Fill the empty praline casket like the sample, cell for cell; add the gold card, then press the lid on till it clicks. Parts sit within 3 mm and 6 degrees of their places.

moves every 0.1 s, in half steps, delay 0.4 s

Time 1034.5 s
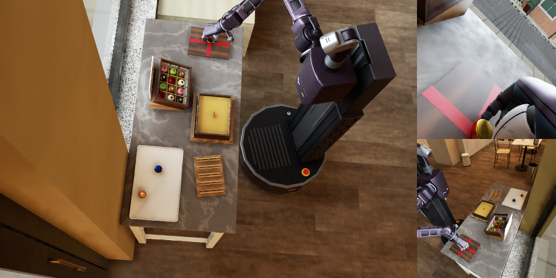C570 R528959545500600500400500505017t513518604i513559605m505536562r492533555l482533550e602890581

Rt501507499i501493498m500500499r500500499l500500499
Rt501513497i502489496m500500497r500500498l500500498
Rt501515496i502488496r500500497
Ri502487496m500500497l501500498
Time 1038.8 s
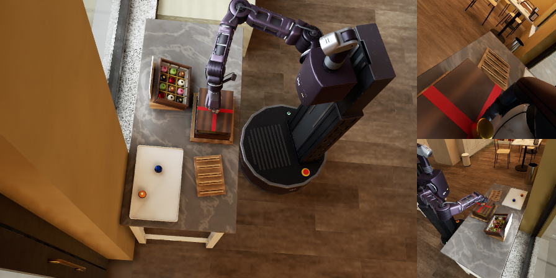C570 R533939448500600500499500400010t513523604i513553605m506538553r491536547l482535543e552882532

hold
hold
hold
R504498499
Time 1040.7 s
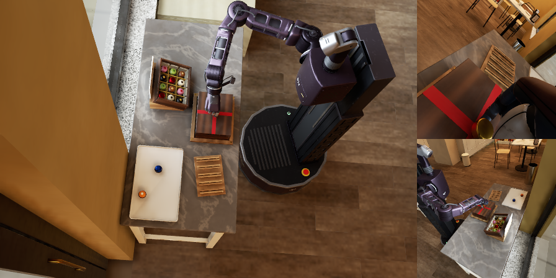C570 R533946448502600499499499400010t513523604i513553605m506538553r492536547l482535543e551885532

hold
R504504499
R504508499
R504510499
R504514499
R504518499
R504520499
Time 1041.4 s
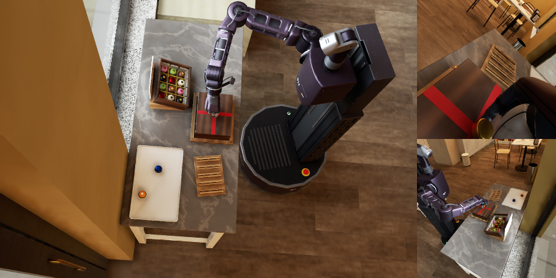C570 R533947448501600499499499400010t513523605i513553605m506538553r492536547l482535543e551886532

hold
Rt501513496
hold
hold
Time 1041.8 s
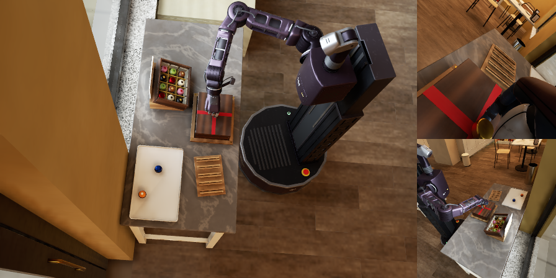C570 R533947448501600499499499400010t513523605i513553605m506538553r492536547l482535543e551886532

hold
R504512499
R504506499
R502500499
R502494499
R504492499
hold
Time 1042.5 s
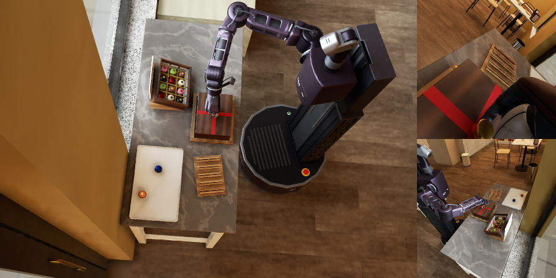C570 R533947448501600499499499400010t512522604i513552605m506538553r492536547l482535543e551886531

hold
hold
R504496499t501507499i501493498
Rt499500500i500499500
R502498499t500498500i500502500
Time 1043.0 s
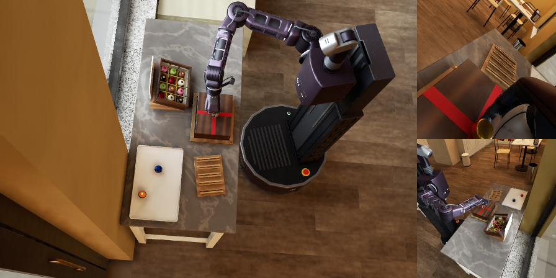C570 R533947448502600499499499400010t512522604i513553605m506538553r492536547l482535543e551886532

Rt500496500i500504500
Rt501490500i500512500m500499502r500500501l500500501
Rt501491500m500499506r500500503l500499503
Rt501495500m500498506r500499503
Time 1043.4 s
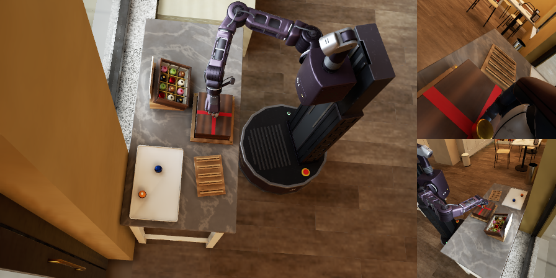C570 R533947448501600499499499400012t512521604i513554606m506538553r492536547l482535543e551886532

R503496497i500502500m500499506r500498506l500499504
R503470497t500501500m500500504
R501440498r500500503l500500502e504464505
R502416499m500501502r500500502l500500501
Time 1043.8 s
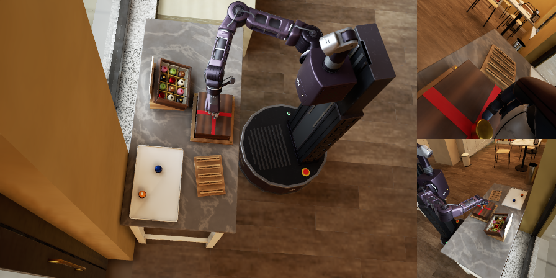C570 R533947448501600499499499400024t513513605i513564606m506537555r492536548l482534544e551886532

R502408499l501500501
R504418499
R501436498
R501464498l500500501
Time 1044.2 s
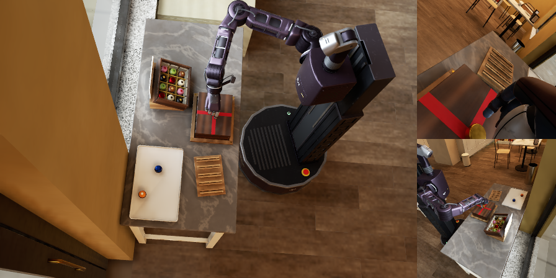C570 R533942448501600499499499400026t513513604i513566606m506536561r492534554l482533548e552883532

hold
hold
Rl500499501
hold
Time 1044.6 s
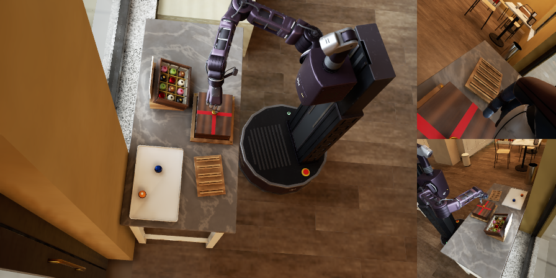C570 R533927448501600499499499400026t513513604i513566606m506537562r492534555l482533549e553876533

hold
hold
hold
hold
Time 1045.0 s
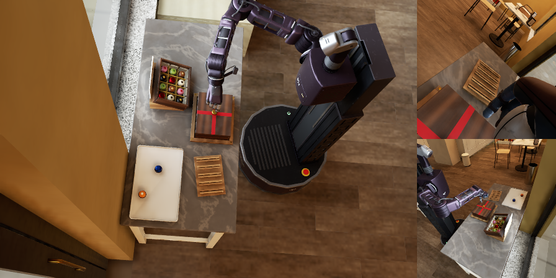C570 R533924448502600499499499400026t513513604i513566606m506537562r492534555l482533550e553875533

hold
hold
hold
hold
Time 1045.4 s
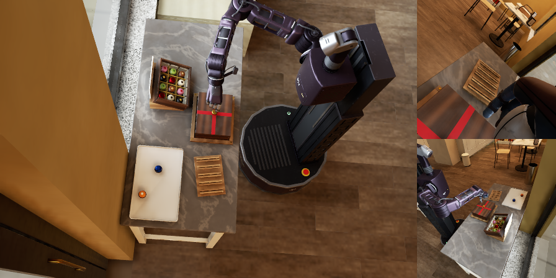C570 R533924448502600499499499400026t513513604i513566606m506537562r492534555l482532551e553875533

hold
hold
hold
hold
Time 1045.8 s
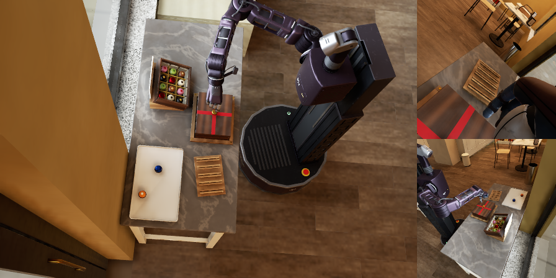C570 R533924448502600499499499400026t513513604i513566606m506537562r492534555l482532551e553875533

done
